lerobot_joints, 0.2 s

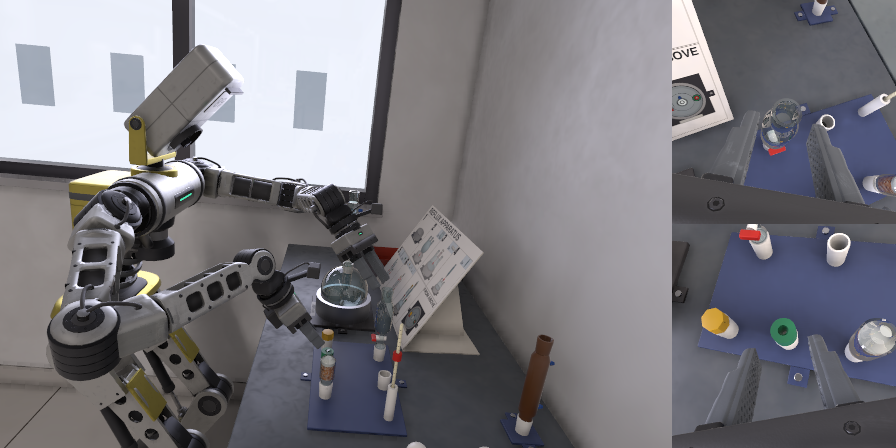R joints 48 65 -52 127 -124 66 33, 456 -207 99, 56 27 -79, 43 -90 0, 40. L joints 84 2 -74 75 -131 72 46, 583 -112 195, 61 -31 -73, -45 -89 0, 40. Torso joints 335. Base. Camera 499 -1000 579, -2 96 -29, 99 5 9
{"right_j1.pos": 47.5, "right_j2.pos": 65.0, "right_j3.pos": -51.7, "right_j4.pos": 127.2, "right_j5.pos": -123.9, "right_j6.pos": 65.8, "right_j7.pos": 32.8, "right_grip.pos": 36, "left_j1.pos": 83.9, "left_j2.pos": 1.7, "left_j3.pos": -74.0, "left_j4.pos": 75.1, "left_j5.pos": -130.6, "left_j6.pos": 72.2, "left_j7.pos": 45.6, "left_grip.pos": 37, "t1.pos": 335.0, "forward.pos": 0.0, "left.pos": 0.0, "turn_left.pos": 0.0}

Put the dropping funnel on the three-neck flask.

{"right_j1.pos": 47.5, "right_j2.pos": 65.0, "right_j3.pos": -51.7, "right_j4.pos": 127.2, "right_j5.pos": -123.9, "right_j6.pos": 65.8, "right_j7.pos": 32.8, "right_grip.pos": 36, "left_j1.pos": 82.8, "left_j2.pos": -0.4, "left_j3.pos": -74.9, "left_j4.pos": 70.2, "left_j5.pos": -131.4, "left_j6.pos": 69.0, "left_j7.pos": 44.0, "left_grip.pos": 37, "t1.pos": 335.0, "forward.pos": 0.2, "left.pos": 0.0, "turn_left.pos": 0.0}
